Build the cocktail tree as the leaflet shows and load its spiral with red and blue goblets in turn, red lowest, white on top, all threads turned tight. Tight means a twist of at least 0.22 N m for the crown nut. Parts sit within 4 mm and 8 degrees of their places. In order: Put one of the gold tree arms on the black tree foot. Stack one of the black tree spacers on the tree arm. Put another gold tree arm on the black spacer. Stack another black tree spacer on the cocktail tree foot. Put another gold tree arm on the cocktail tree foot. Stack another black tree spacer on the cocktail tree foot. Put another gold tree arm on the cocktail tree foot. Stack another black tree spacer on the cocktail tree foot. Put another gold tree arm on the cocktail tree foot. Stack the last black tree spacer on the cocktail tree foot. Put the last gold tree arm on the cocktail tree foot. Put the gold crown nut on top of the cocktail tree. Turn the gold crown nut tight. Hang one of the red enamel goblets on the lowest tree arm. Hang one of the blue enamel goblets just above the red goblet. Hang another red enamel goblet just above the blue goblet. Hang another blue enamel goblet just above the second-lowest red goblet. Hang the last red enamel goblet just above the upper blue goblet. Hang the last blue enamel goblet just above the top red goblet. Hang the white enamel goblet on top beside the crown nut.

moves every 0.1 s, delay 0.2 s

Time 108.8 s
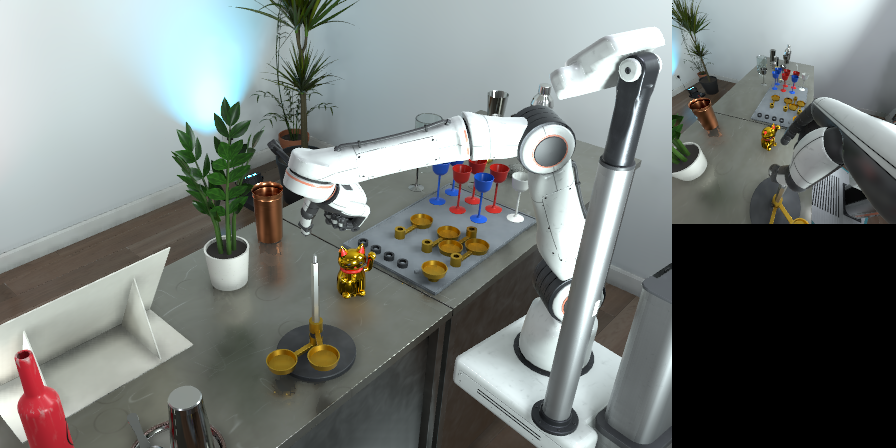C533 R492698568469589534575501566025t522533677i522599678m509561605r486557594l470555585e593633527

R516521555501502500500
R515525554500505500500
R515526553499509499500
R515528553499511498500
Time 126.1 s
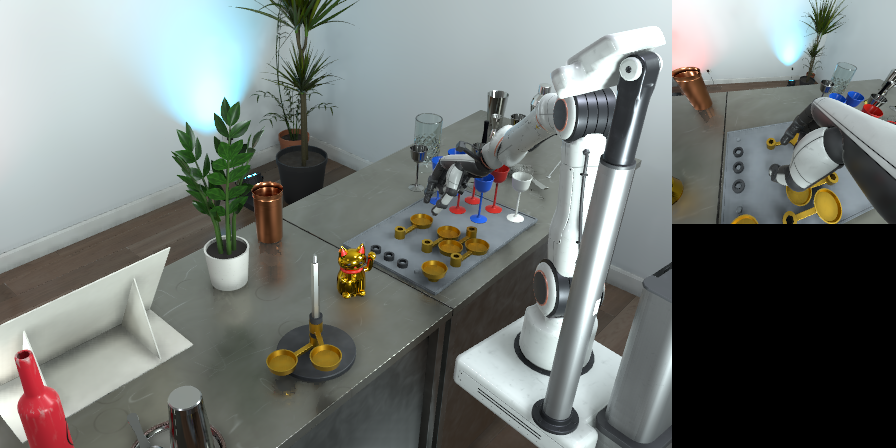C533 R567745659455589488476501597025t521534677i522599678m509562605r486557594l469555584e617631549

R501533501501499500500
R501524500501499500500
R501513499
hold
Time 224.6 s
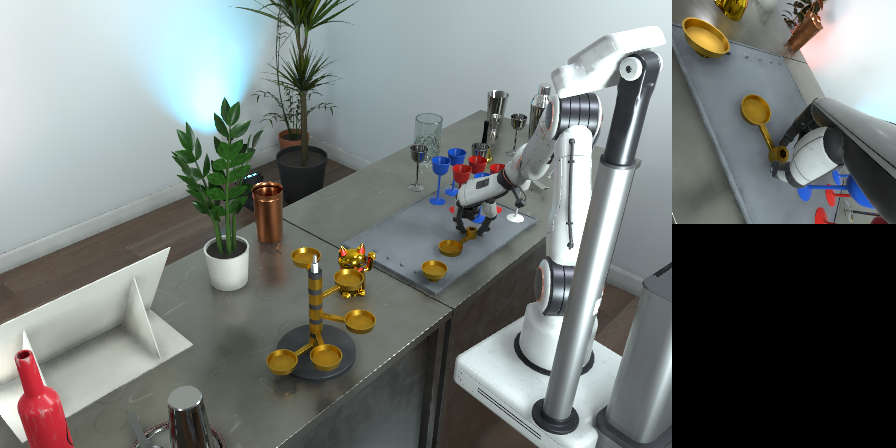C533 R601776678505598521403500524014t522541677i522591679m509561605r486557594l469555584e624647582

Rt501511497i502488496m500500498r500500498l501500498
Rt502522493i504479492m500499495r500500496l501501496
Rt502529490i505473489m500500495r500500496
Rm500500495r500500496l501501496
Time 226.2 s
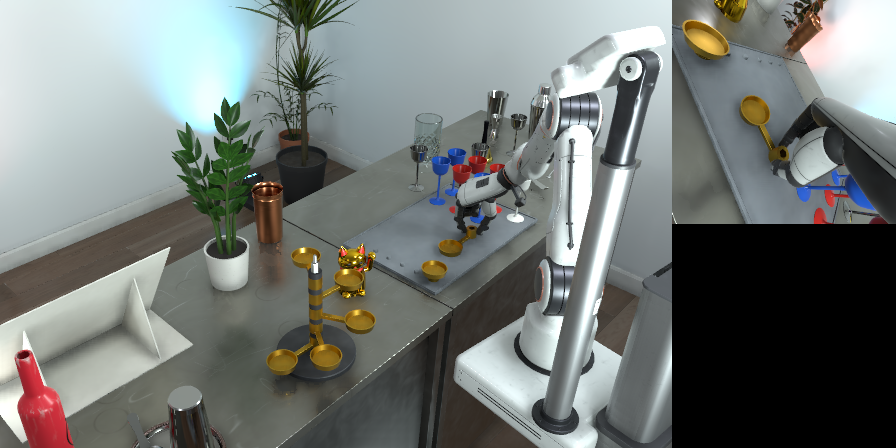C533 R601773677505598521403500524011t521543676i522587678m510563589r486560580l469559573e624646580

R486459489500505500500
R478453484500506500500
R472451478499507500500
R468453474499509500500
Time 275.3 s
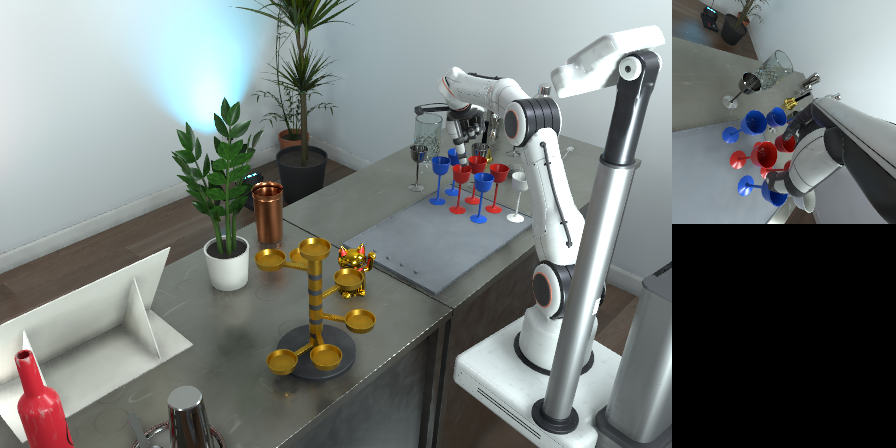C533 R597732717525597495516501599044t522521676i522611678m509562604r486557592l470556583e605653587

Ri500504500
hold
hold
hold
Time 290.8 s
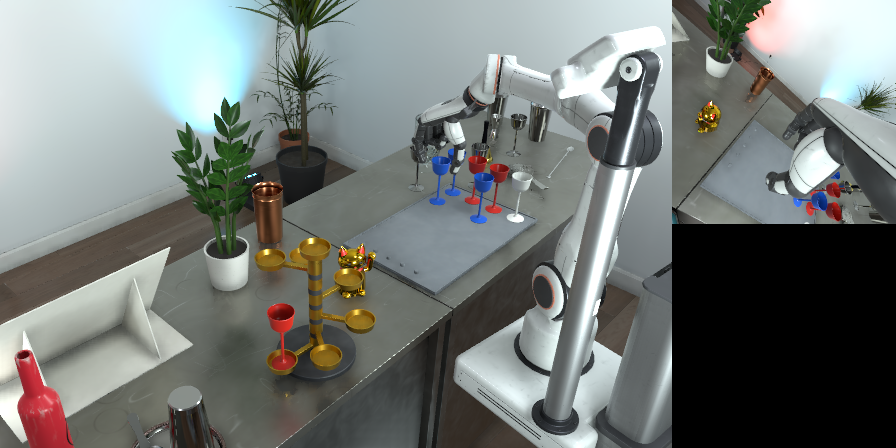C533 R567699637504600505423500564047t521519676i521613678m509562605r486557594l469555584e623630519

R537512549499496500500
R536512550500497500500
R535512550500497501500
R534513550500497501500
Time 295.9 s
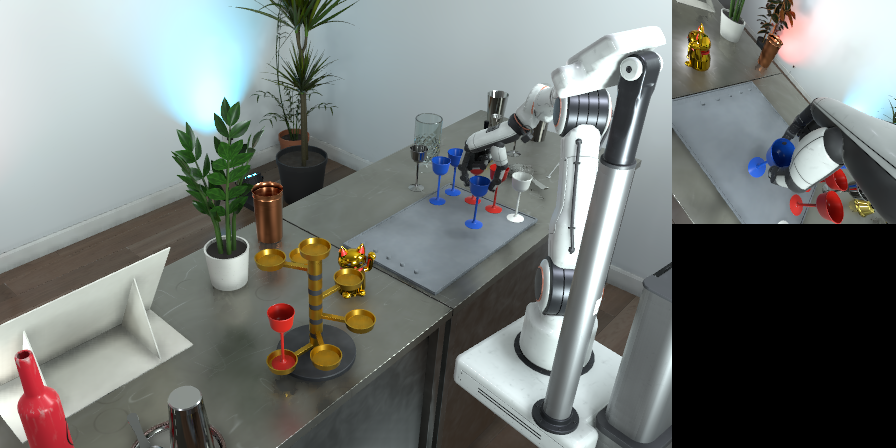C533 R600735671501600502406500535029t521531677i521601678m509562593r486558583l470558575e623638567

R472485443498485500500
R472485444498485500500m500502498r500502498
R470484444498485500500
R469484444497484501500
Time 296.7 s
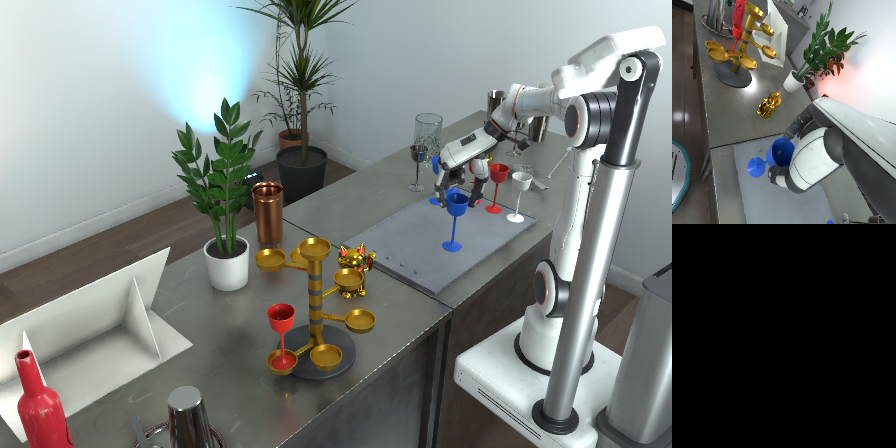C533 R577723626501600502400501494030t522531676i521601678m509564589r486560580l469559573e619629536

R465484447497483501500
R465484449498484500500
R464484449498484501500
R464485450498484501500
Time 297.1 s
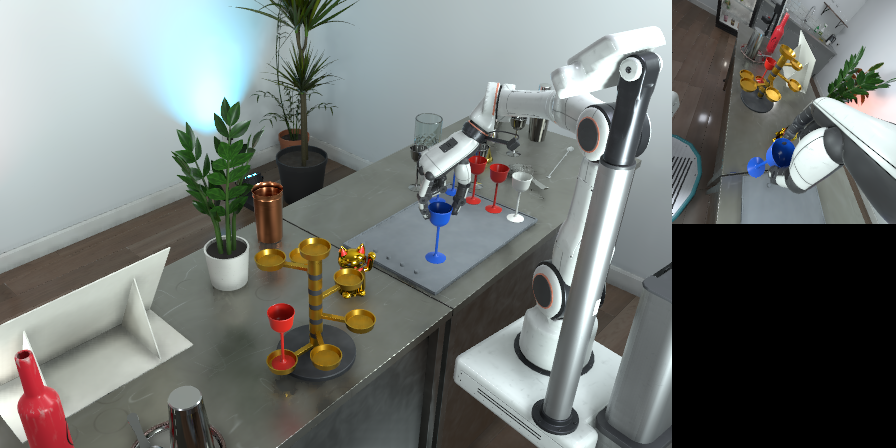C533 R562717603501600502405502470030t522531676i521601678m509564589r486560580l469559573e621629523

R463485450498484501500
R461485450498484501500
R461486451498485501500
R460487452498486501500
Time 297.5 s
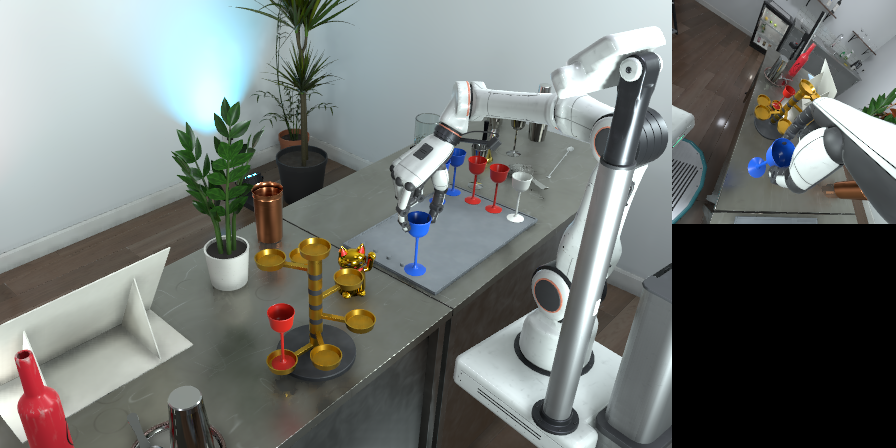C533 R544710579502600502416503445030t522531676i521601678m509564589r486560580l469559573e627630518

R458488452498486502500
R458490453498486502500
R457492453498487502500
R456495454498488502500
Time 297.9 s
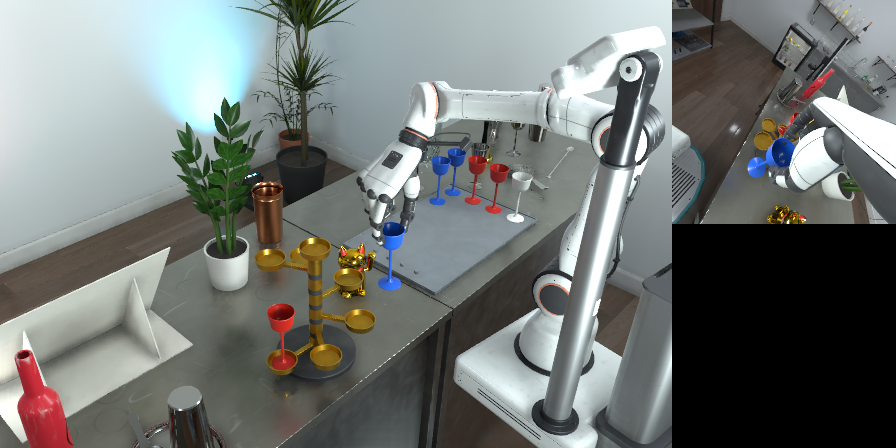C533 R528706560502600502428503430030t522531676i521601678m509564589r486560580l469559573e628630522

R455499455498489502500
R456505457498490502500
R458515461498493502500
R462524466498495502500
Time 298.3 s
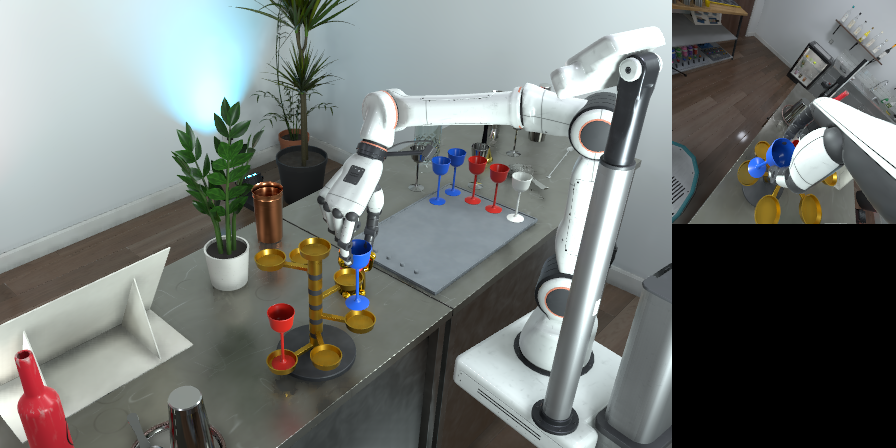C533 R509705541503600502442503419030t522531676i521601678m509564589r486560580l469559573e618629529

R473531476
R484534486
R493529494
R498523497
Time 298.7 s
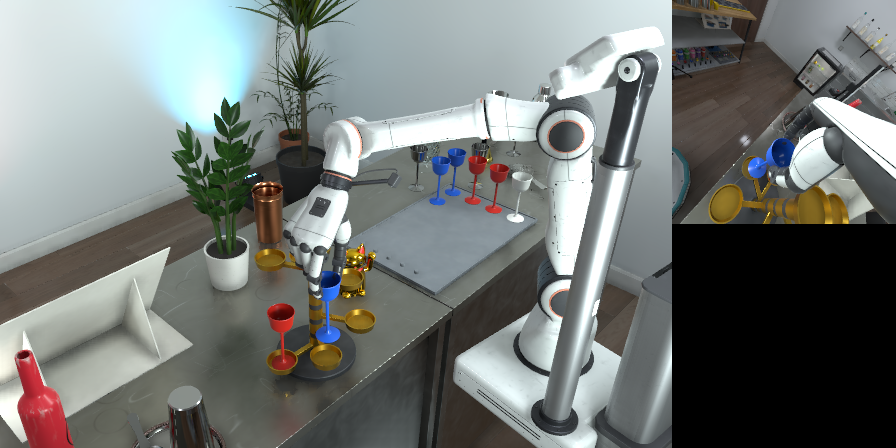C533 R495716528503600501448503415030t522531676i521601678m509564589r486560580l469559573e604631533

R500512499
hold
hold
hold
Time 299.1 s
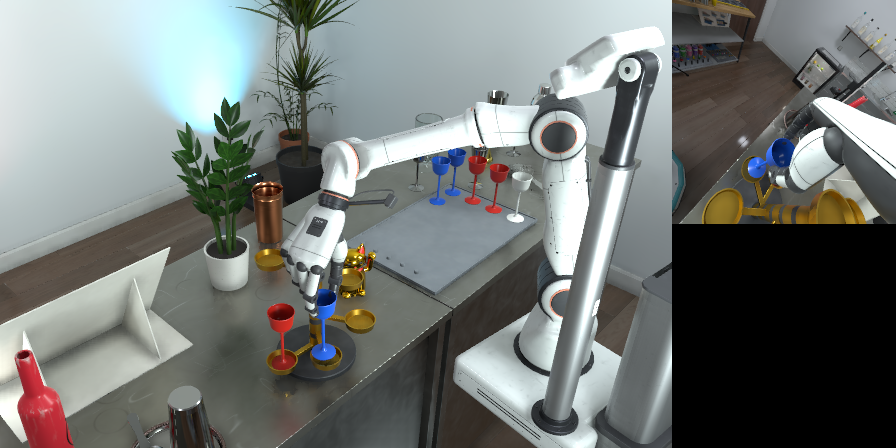C533 R493725527502600500448501415030t522531676i521601678m509564589r486560580l469559573e601631534

hold
hold
R501499501
R502499502
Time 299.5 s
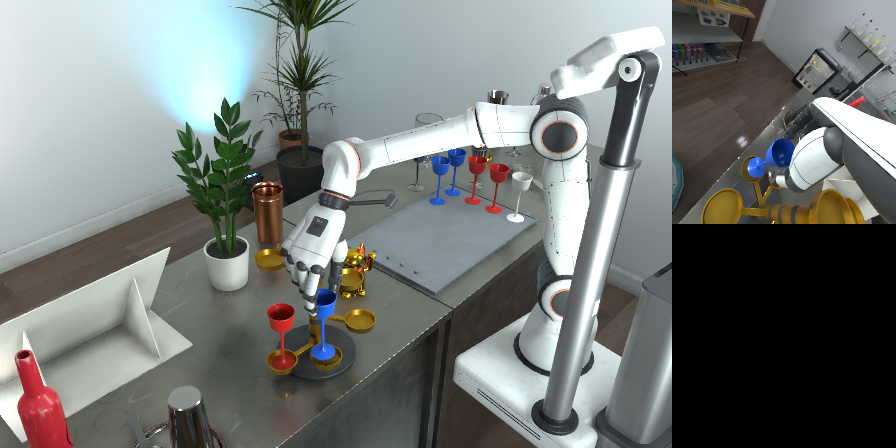C533 R493725527501600500447501415030t522531676i521601678m509564589r486560580l469559573e601631533

hold
hold
hold
R505504500
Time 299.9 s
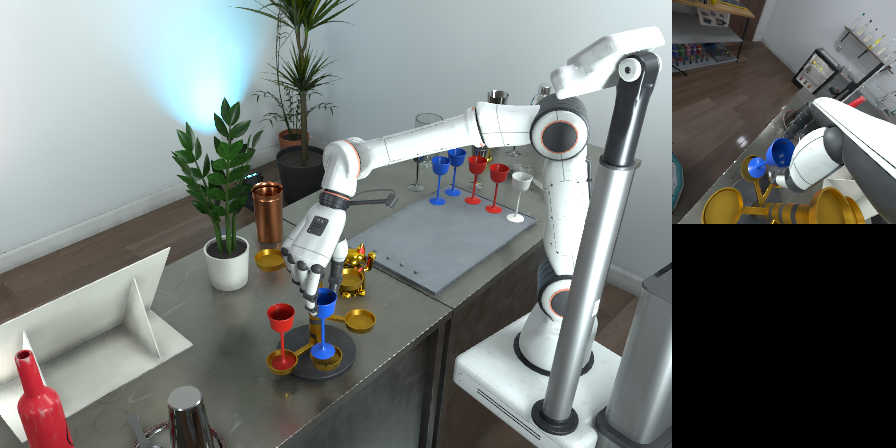C533 R493725527501600500447500415030t522531676i521601678m509564589r486560580l469559573e601631534

R507508500
R506510500
R504509500
R502508500
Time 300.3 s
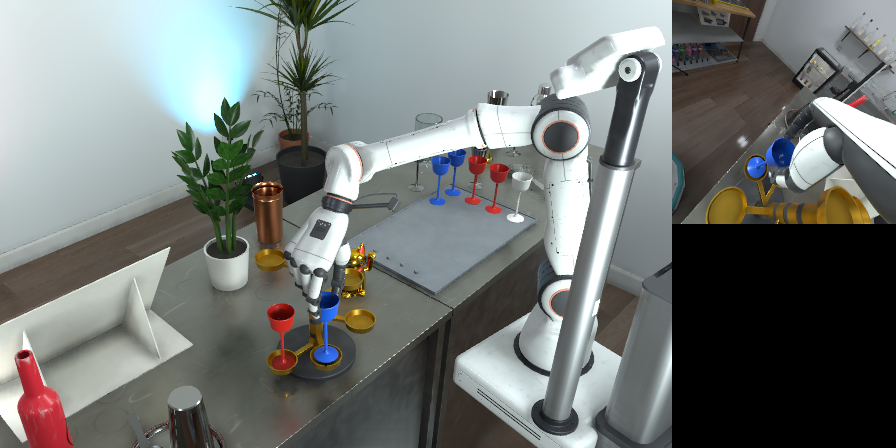C533 R495727527501600500447500415030t522531676i521601678m509564589r486560580l469559573e602631533

R501505500
hold
hold
R501499500
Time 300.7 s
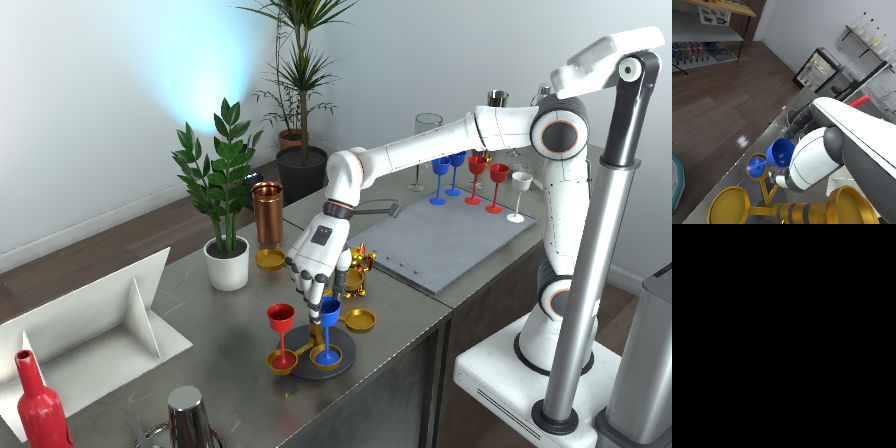C533 R495730527501600500447500415030t522531676i521601678m509564589r486560580l469559573e601631534

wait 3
Rt500506499i501494499
Rt500501500i500499500
Rt500499500i500501500
Rt500499500i500501500
Rt500498500i500502500
Rt500497500i500502500
Rt500493500i500508500m500499505r500499502l501498503
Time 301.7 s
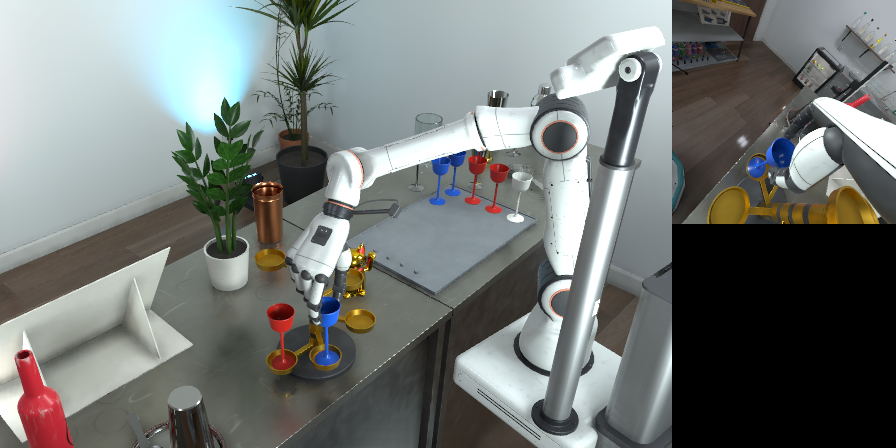C533 R495730527501600500447501415033t522529677i521603678m509564589r486560580l469559573e601631534

Rt500491500i500510500m500498510r500499505l501496504
Rm500498512r501496507l500498507
Rm500499510r500498508l500499505
Rm500500506r500500506
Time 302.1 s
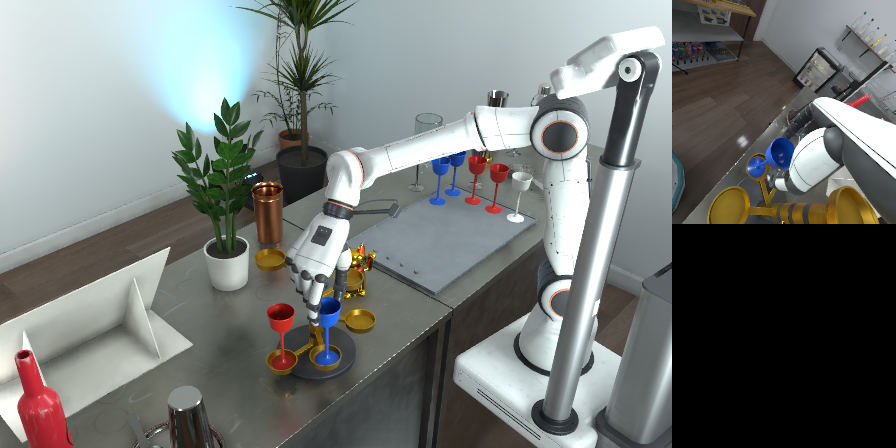C533 R495730527501600500447501415044t522521677i521612678m509562596r486559583l469556576e601631534

Rm500500504r499501505l501500502
Rr500500503l501500502
Rr500500503l501500502
R501495501r500500502l500500503
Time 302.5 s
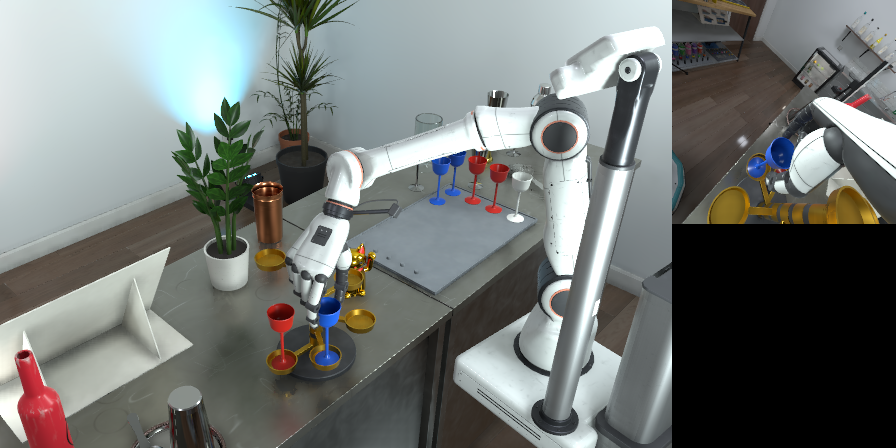C533 R495730527501600500447501415047t522519677i521614678m509562604r486558590l469556580e601631534

R502485501
R503473503
R506463507
R513460515
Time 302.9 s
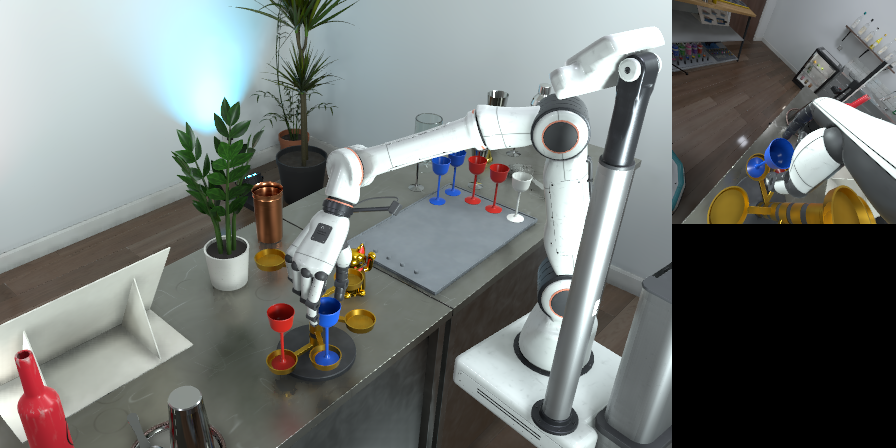C533 R495727527501600500447500415047t522519676i521614678m509561605r486557594l469556584e602631533

R523466530499499500500
R532476542499502500500
R536487549500508499500
R538496551500513498500
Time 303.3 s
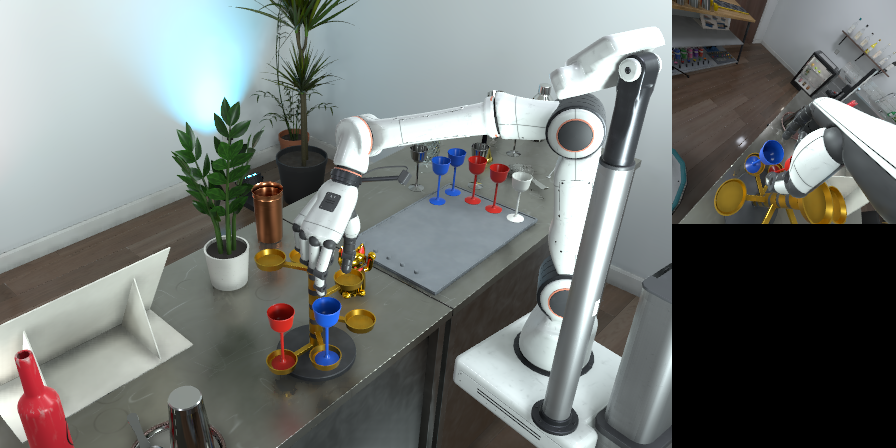C533 R502711536499600499447499415047t522519676i521614678m509561605r486557594l469556584e612630532

R539501552500517498500
R539504553501519498500
R538505553501520498500
R537506552501522498500
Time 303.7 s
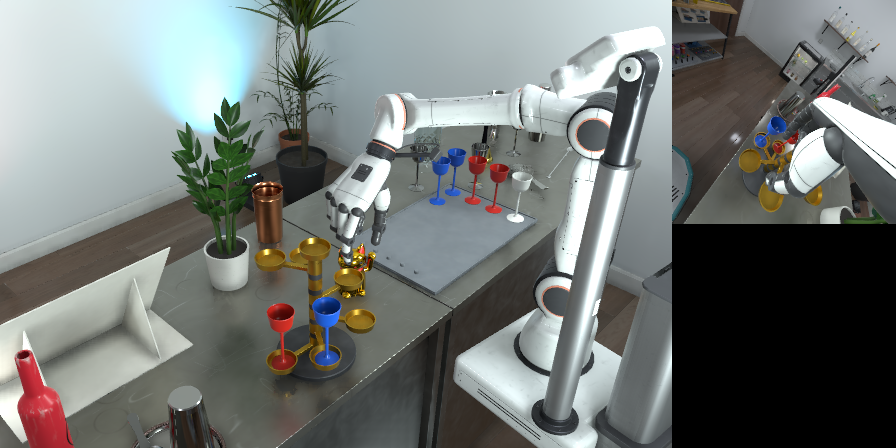C533 R518709558499600498431498428047t522519676i521614678m509561605r486557594l469556584e622629527

R538507553501523498500
R538508553502524498500
R537508552502525498500
R537508552501526498500
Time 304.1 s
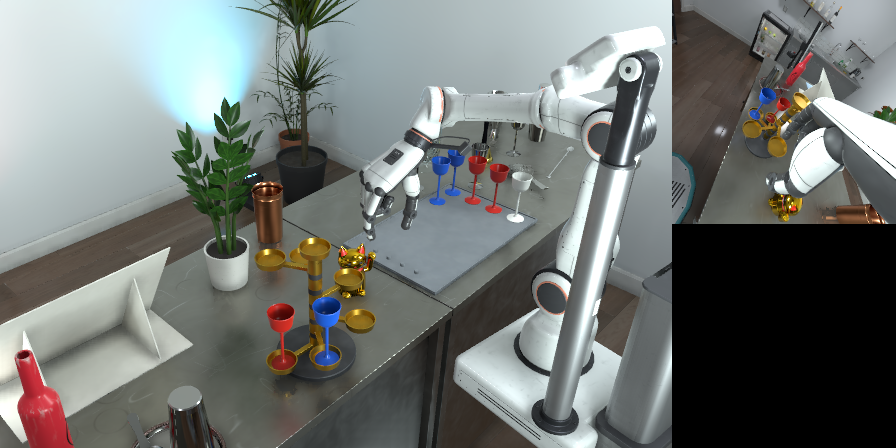C533 R532711578499600498413498451047t522519676i521614678m509561605r486557594l469556584e624629523

R537508552501526498500
R538509553502527498500
R537509552502528499500
R537509553502528499500
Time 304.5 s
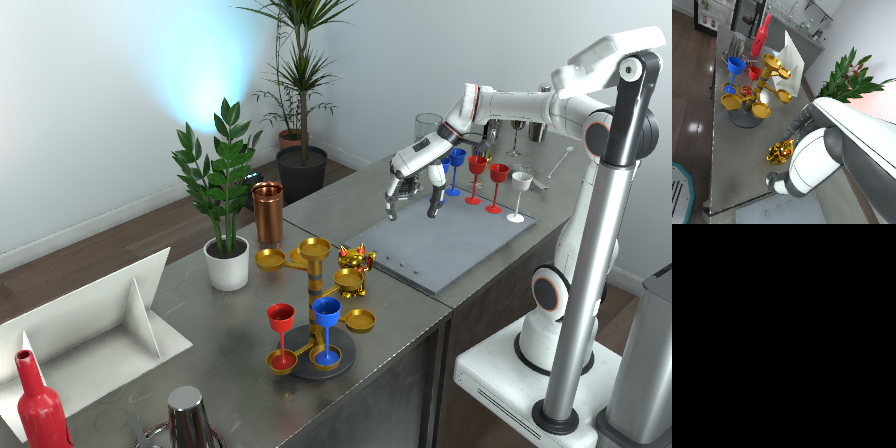C533 R550715604499600497400499493047t522519677i521614678m509561605r486557594l469556584e623630521

R536508553502528498500
R536508553502529498500
R537508553502529498500
R536508552502529498500
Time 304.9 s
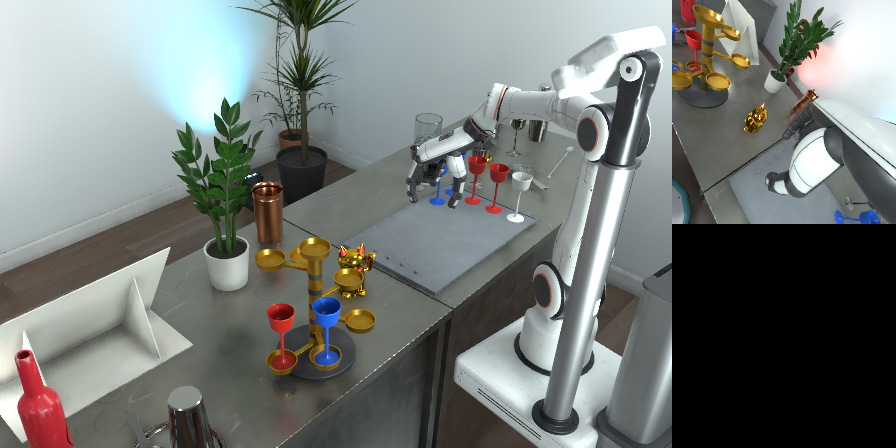C533 R563718624498600498404499529047t522519677i521614678m509561605r486557594l469556584e621629524

R536507552502529498500
R536507552502528498500
R536508552502527498500
R535508552502527499500
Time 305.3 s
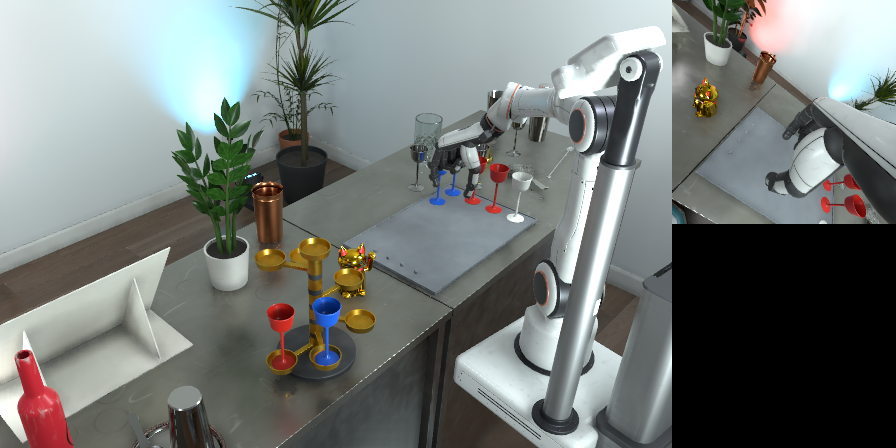C533 R579721647499600497426501567047t522519677i521614678m509561605r486557594l469556584e619629532

R535507552502527499500
R535507552502526498500
R535508553502525498500
R535508553502524498500
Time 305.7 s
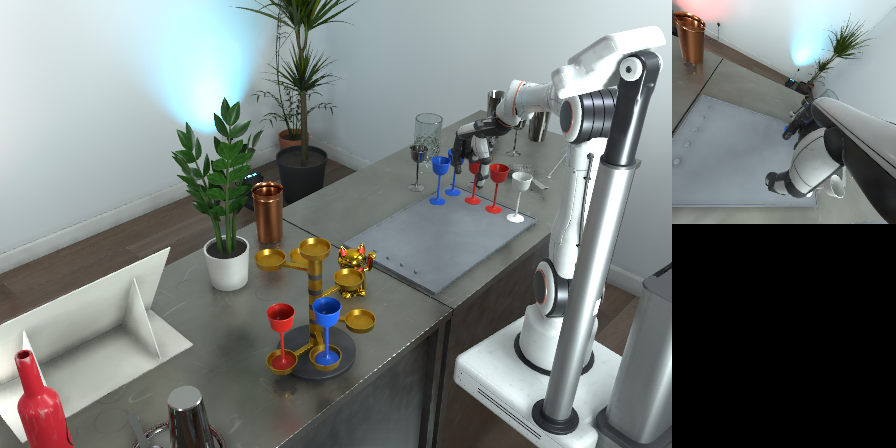C533 R596725673498600497463502593047t522519677i521614678m509561605r486557594l469556584e619631549

R535508553502523498500
R534509552502522498500
R533510550502520498500
R531510547502517497500
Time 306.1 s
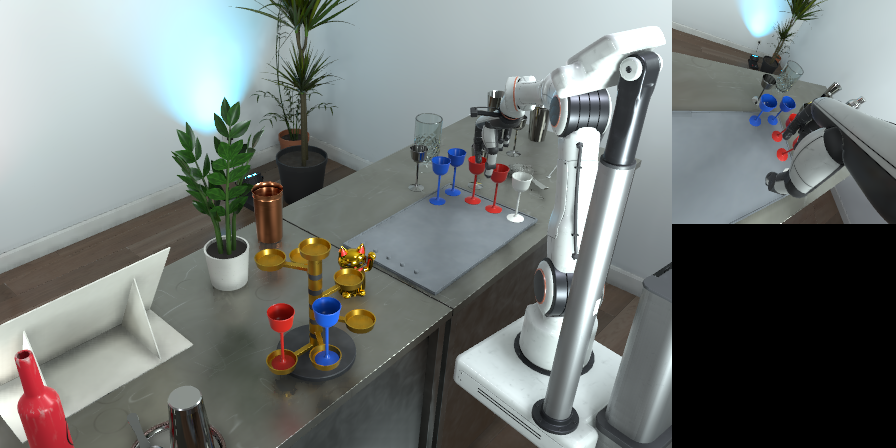C533 R609728693498600497494503600047t522519677i521614678m509561605r486557594l469556584e619636563

R526510540502514498500
R520511531503511498500
R515513521502508498500
R509511512502505499500
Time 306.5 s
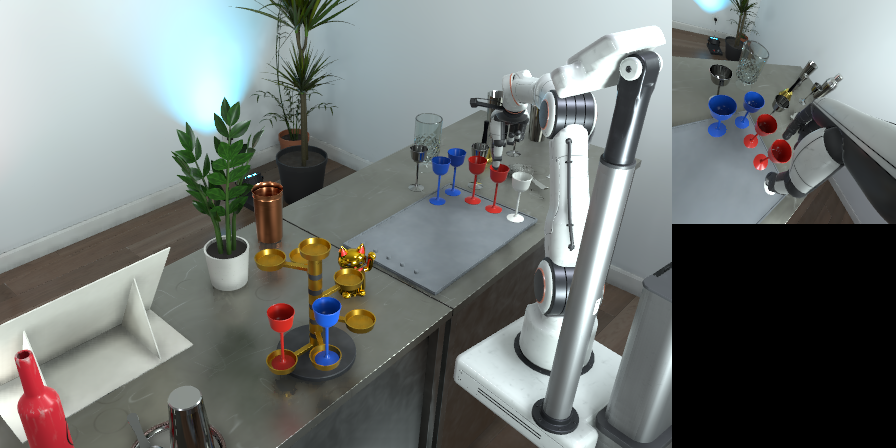C533 R622732713498600498520503598047t522519677i521614678m509561605r486557594l469556584e620646580

R504506505502503499500
R501501500
hold
hold
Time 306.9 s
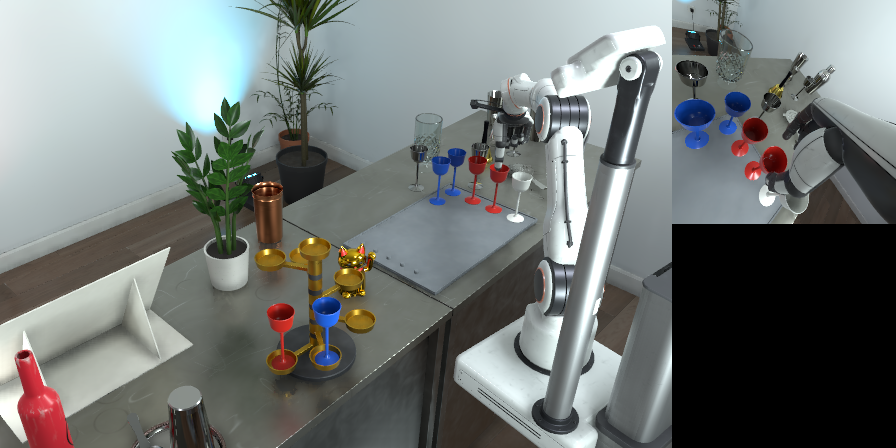C533 R626737720499600499528501596047t522519677i521614678m509561605r486557594l469556584e621650586

hold
hold
R499499497
hold
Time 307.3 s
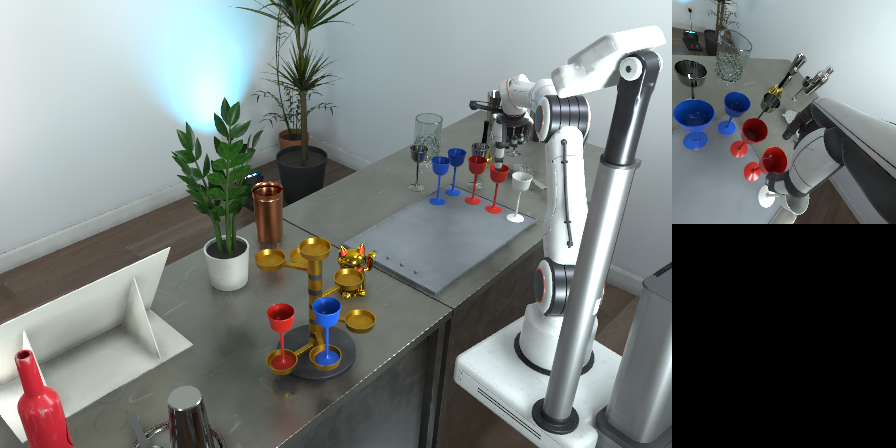C533 R626737720500600500528500596047t522519677i521614678m509561605r486557594l469556584e620650586

hold
hold
R501506496
R502514494
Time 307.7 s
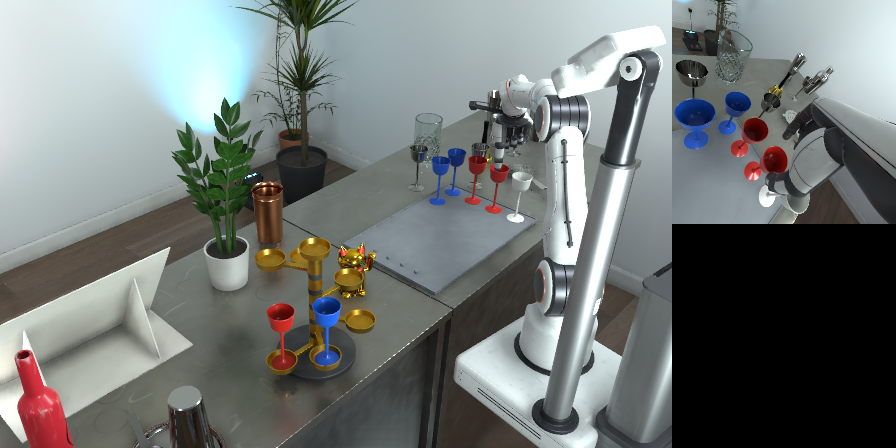C533 R626737720500600500528500596047t522519677i521614678m509561605r486557594l469556584e620650586

R502517495
R501515497t500503500i500497500
R500512498t500505500i500495500
R500509498t500505500i500495500
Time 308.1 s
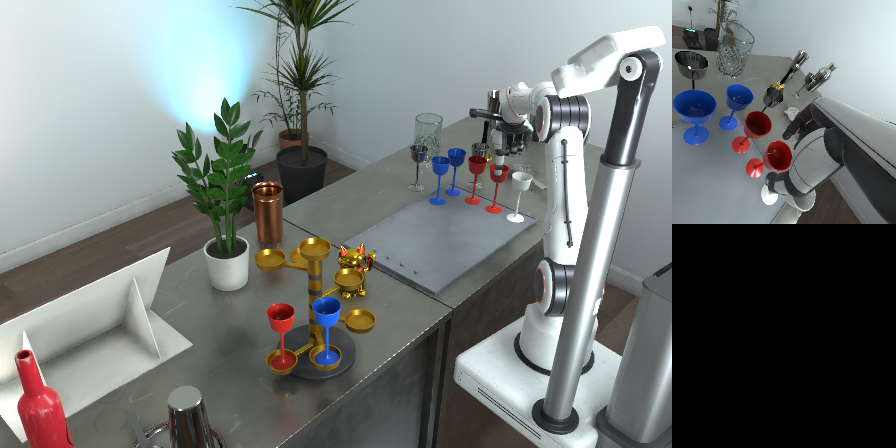C533 R626743719500600500528500596047t522519677i521614678m509561605r486557594l469556584e621650586

R500504499t500505500i500494500
Rt500504500i500494500
Rt500504500i500494500
Rt500504500i500494500
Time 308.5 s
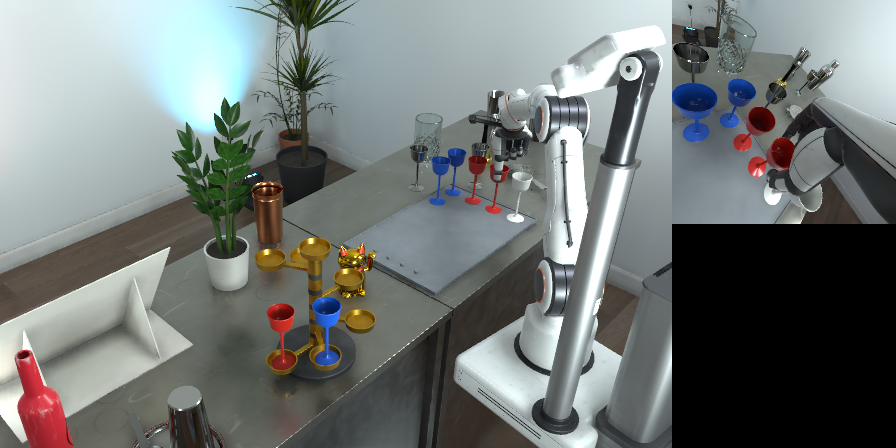C533 R626747719500600500528500596038t522525677i521607678m509561605r486557594l469556584e621651587

Rt500504500i500494500
R500499498t500504500i500498500
Rt500503500i500496499
Rt500506499i500492498m500500497r500500497l501500498
R500497498t500509498i501488497m500499495r500500496l501501496
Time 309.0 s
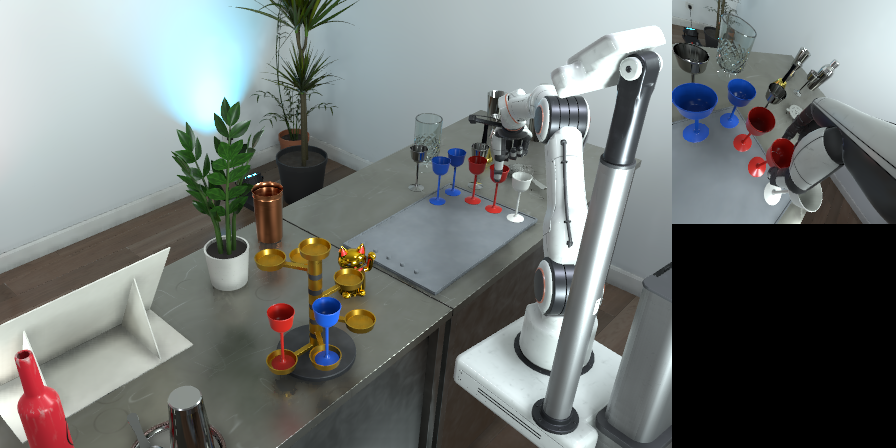C533 R626746719500600500528500596032t521529677i521602679m509561605r486557594l469556584e621651587

R500489498t501510498i501490498r500500496
R500478497t501511498i501490498m500500495r500500496l501501496
R496469491m500500495r500500496l501501497
R491465482r500501496l501501497
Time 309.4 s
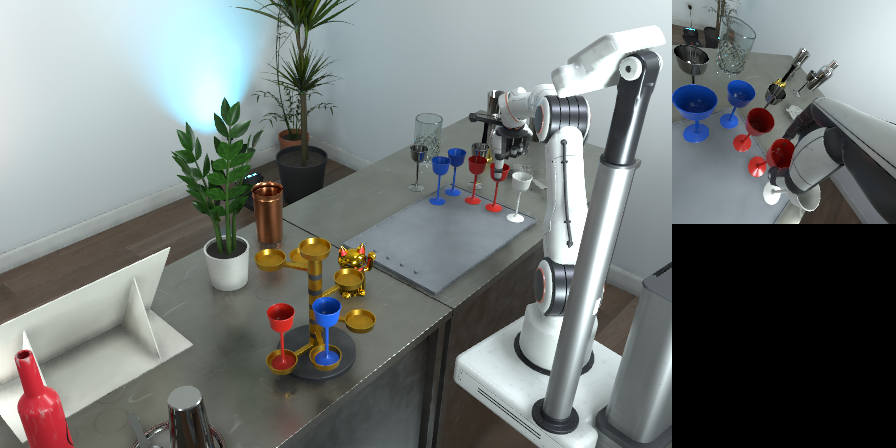C533 R626744719500600500528500596030t521529676i521600678m509561600r486557590l470557580e621651587

R484465469m500500496r500501496l500501497
R479467457m500500496r500501496l500501497
R474471449
R473475447m500501497r499501496l500501497
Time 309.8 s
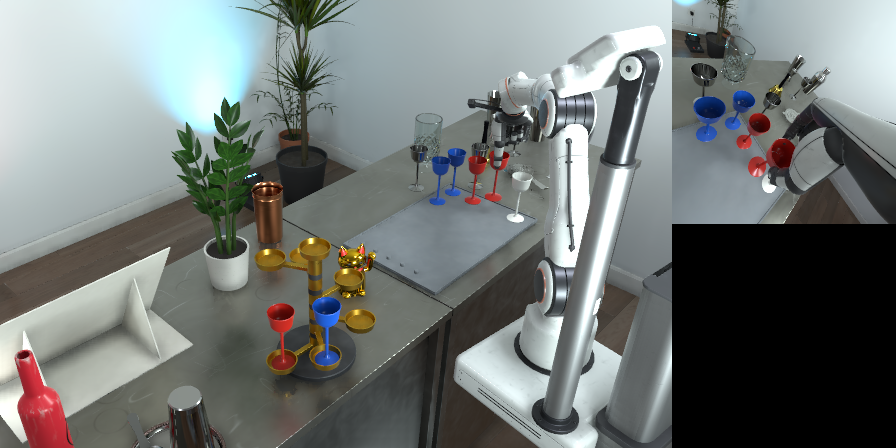C533 R622730709500600501528499596030t521529676i521600678m509561595r486558585l470558576e619643577

R471480446
R470482444
R469484443497500500500m500502498r500502499l500500499
R469486444
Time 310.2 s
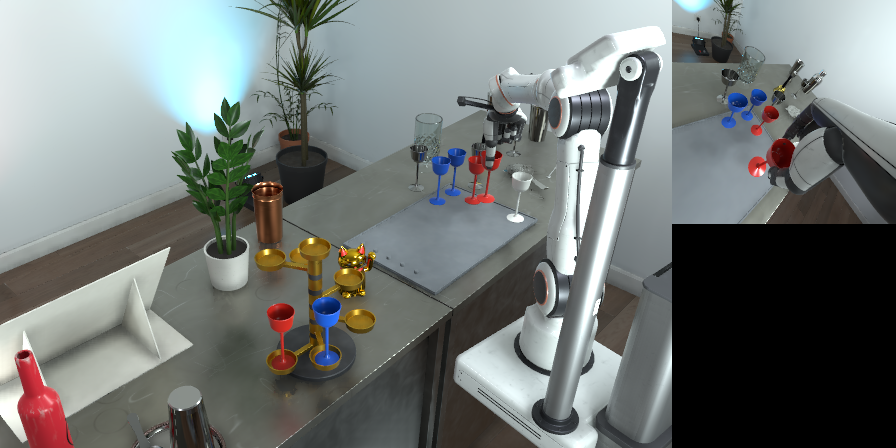C533 R608719683500600502528498596031t521529676i521600678m509562591r486559580l469560573e617632549

R468488445
R467489445
R467490444
R467492445
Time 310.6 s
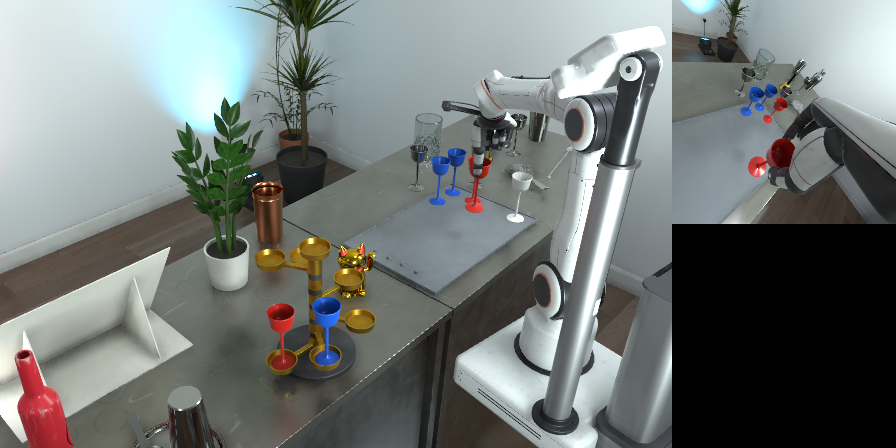C533 R596714662500600502529498596031t521529676i521600678m509564589r486561580l469559572e618629533

R466493446
R466493446
R465494446
R465495446497500500500
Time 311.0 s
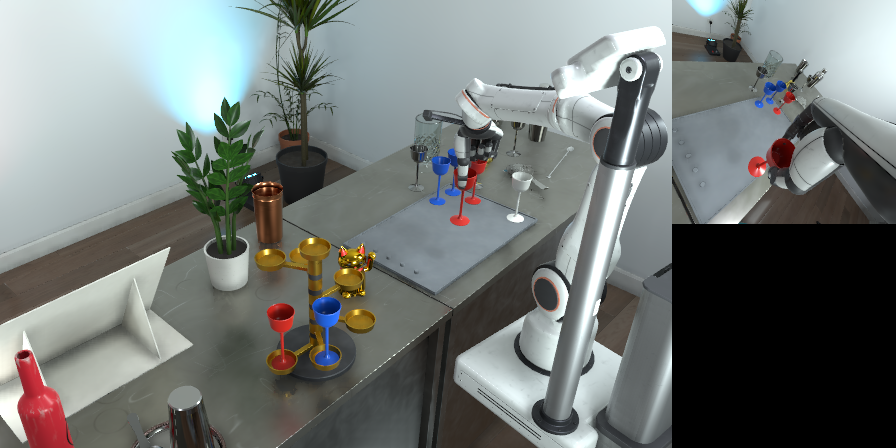C533 R582710639500600502529498596031t521529676i521600678m509564589r486561580l469559572e626630517

R465496446
R464497446497499500500
R463498447
R463499448
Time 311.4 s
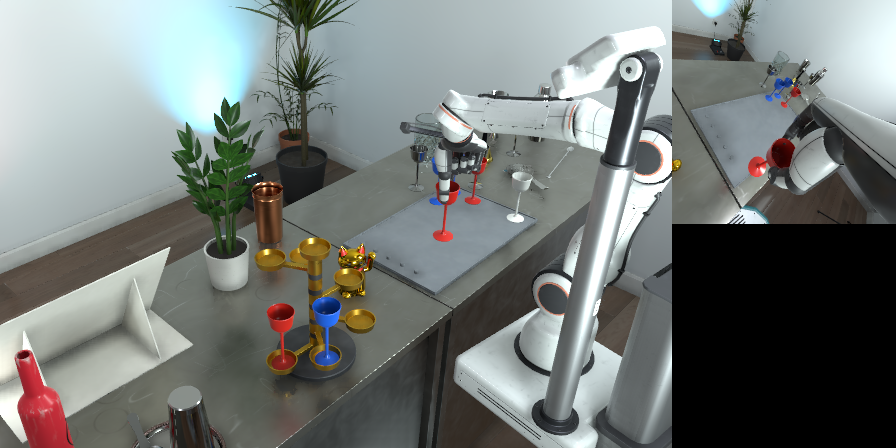C533 R567708615500600502530498596031t521529676i521600678m509564589r486561580l469559572e637632512

R462499448
R462500448497500500500
R461501448
R460502449
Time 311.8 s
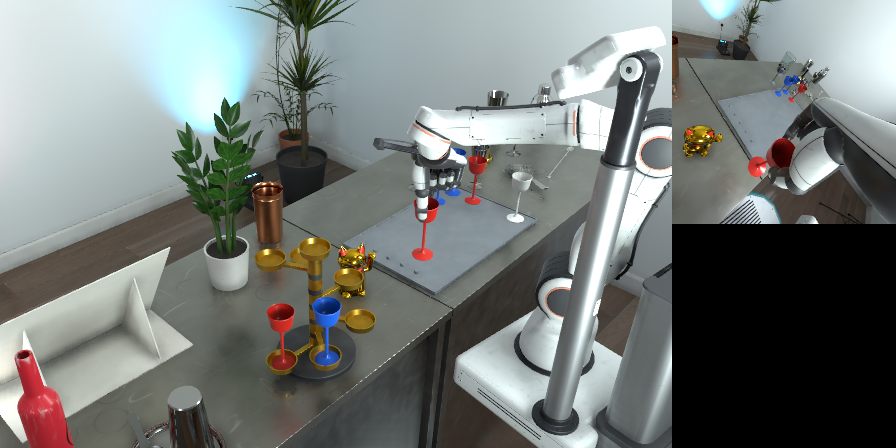C533 R551707592500600502529498596031t521529676i521600678m509564589r486561580l469559572e642632519

R460503450497499500500
R460503450
R460504452
R462505455
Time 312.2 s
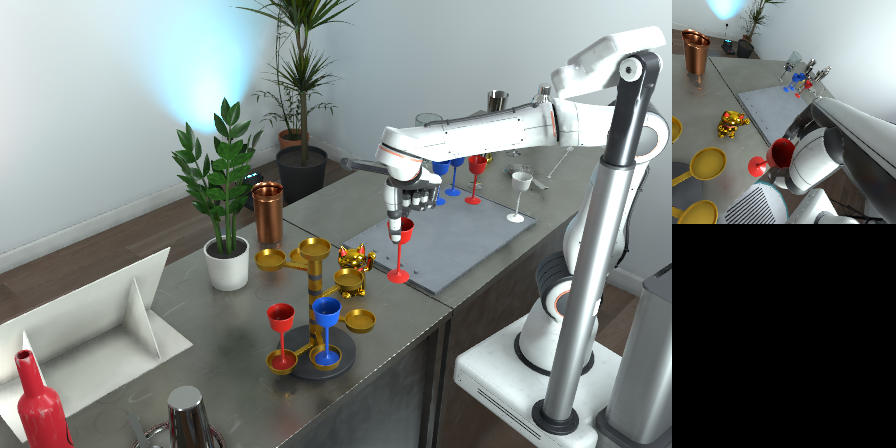C533 R533708570500600502529498596031t521529676i521600678m509564589r486561580l469559572e632630527

R466506461
R471507467
R479507476
R485506483
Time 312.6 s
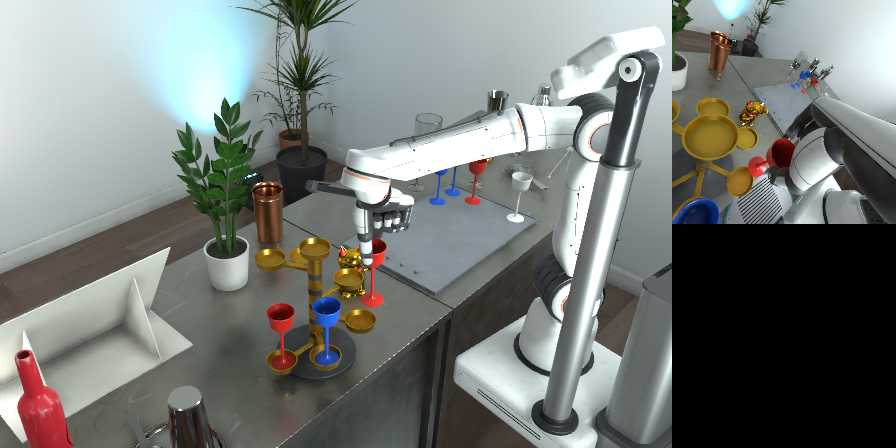C533 R517711552500600501529499596031t521529676i521600678m509564589r486561580l469559572e615629528

R492504492
R498501498
hold
R501499500500500500500
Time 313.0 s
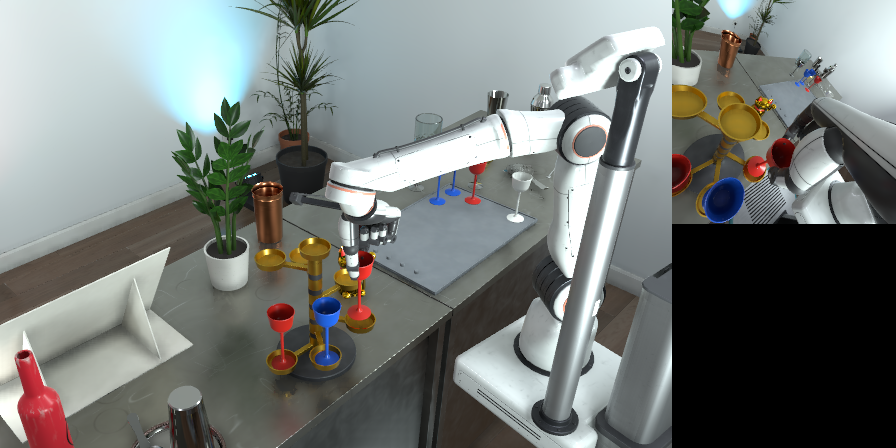C533 R512713545500600500529500596031t521529676i521600678m509564589r486561580l469559572e607630527

R501500500500500500500
hold
hold
R501499501
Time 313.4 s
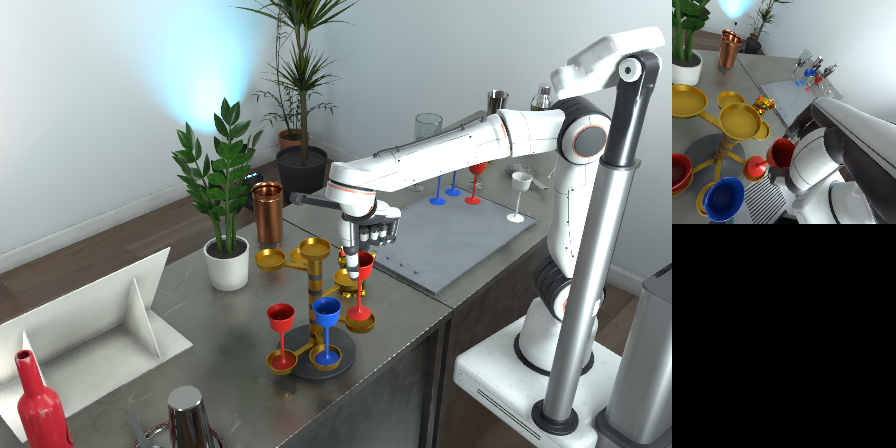C533 R512713545500600500529500596031t521529676i521600678m509564589r486561580l469559572e607630527

R502499502
hold
R502499502
hold
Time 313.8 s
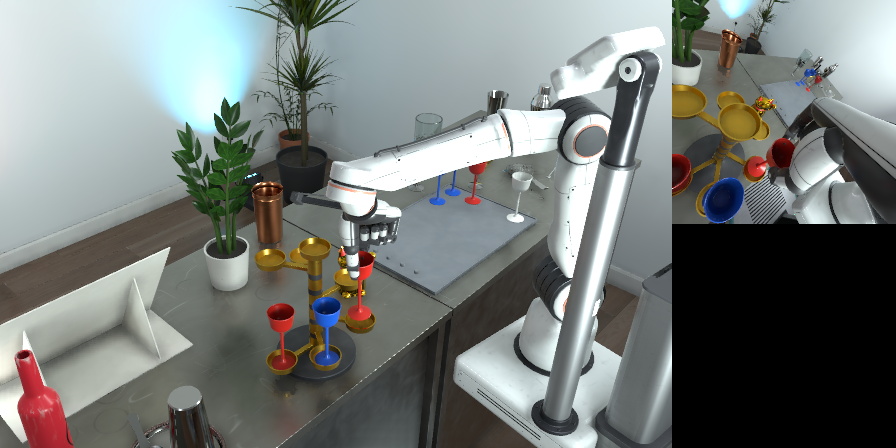C533 R512713546500600500529500596031t521529676i521600678m509564589r486561580l469559572e608630527

hold
R501505500499500500500
R501511500498500500500
R501513501
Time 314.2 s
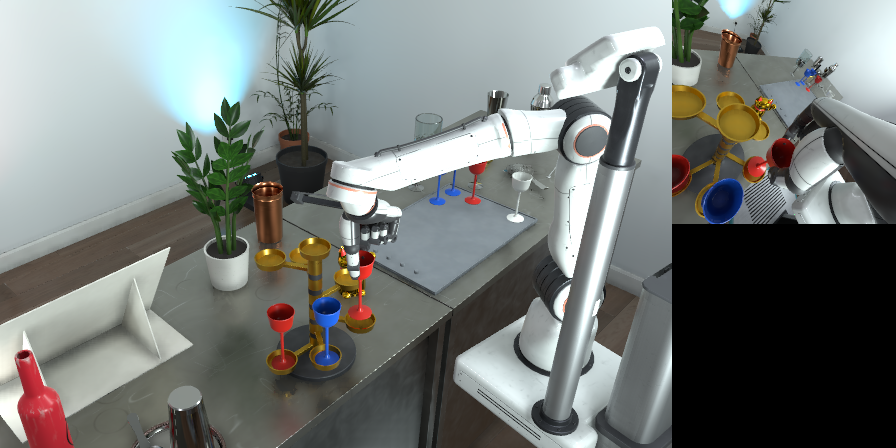C533 R512714546500600499529501596031t521529676i521600678m509564589r486561580l469559572e608630527

R501511501
R501508501
R501506501
hold
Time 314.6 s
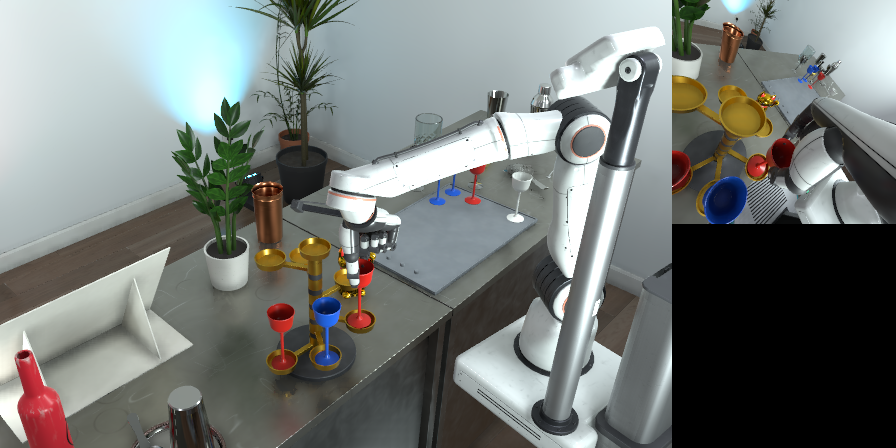C533 R512719546500600498529502596031t521529676i521600678m509564589r486561580l469559572e607630527

hold
R501501500t500508499i501493499
Rt500503500i500498500
Rt500499500i500501500
Rt500499500i500501500
Rt500498500i500502500
